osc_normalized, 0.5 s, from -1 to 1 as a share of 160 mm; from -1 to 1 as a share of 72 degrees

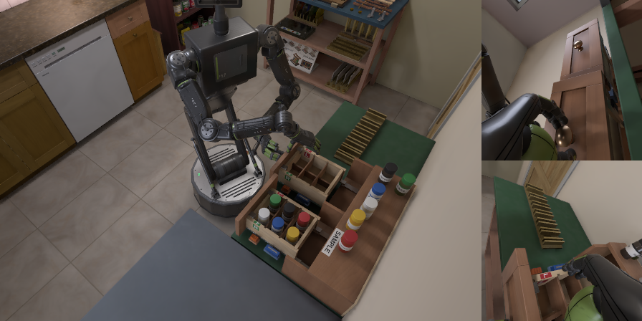R 533 99 161, 0 -1 -100, 39 92 -1, 96, tips 15 -11 123, 21 106 124, 4 106 125, -13 107 122, -28 104 102. L 479 43 88, 91 42 0, -36 78 -52, 37, tips 15 -21 124, 23 -73 125, 6 -73 125, -10 -40 64, -22 -39 59. Base. Camera 1153 -557 1213, -53 30 -79, 50 86 -1

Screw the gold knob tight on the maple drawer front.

[0.003, -0.002, -0.001, 0.000, 0.000, 0.000, -1.00, 0.000, 0.000, 0.000, 0.000, 0.000, 0.000, 0.000, 0.000, 0.000, 0.000, 0.000, 0.000, 0.000, 0.000, 0.000, 0.000, -0.015, 0.005, -0.738, -0.339, -0.005, 0.22, 0.000, 0.000, 0.000, 0.000, 0.000, 0.000, 0.000, 0.000, 0.000, 0.000, 0.000, 0.007, 0.000, 0.000, 0.000, 0.000, 0.000, 0.000]
